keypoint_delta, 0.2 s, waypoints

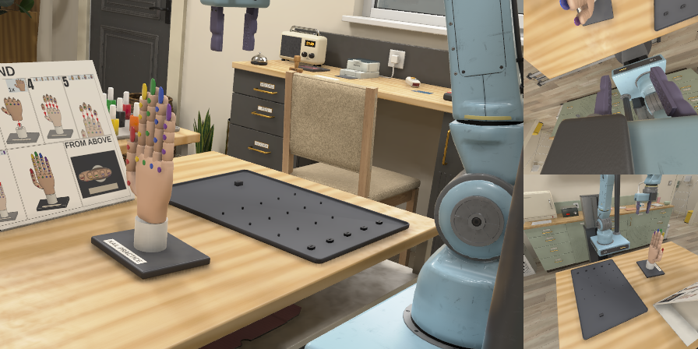R -53 101 1062, 2 100 1, 75 -2 66, 50. Base. Camera 466, 3 27 96, 100 -10 0

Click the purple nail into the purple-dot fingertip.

done
